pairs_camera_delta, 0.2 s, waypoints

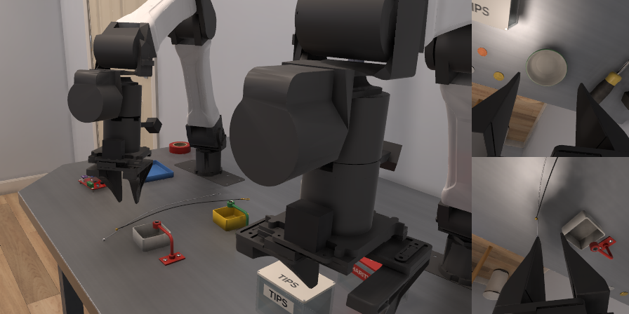R -185 68 747, -7 98 20, 100 8 -4, 27. L 106 128 404, -4 95 30, 73 23 -64, 75. Camera 367, 3 -95 -31

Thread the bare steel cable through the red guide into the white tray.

R: position x=-8 y=+4 z=+9 rotation rx=+0.1 ry=+7.7 rz=+2.8 | L: position x=+0 y=+0 z=+0
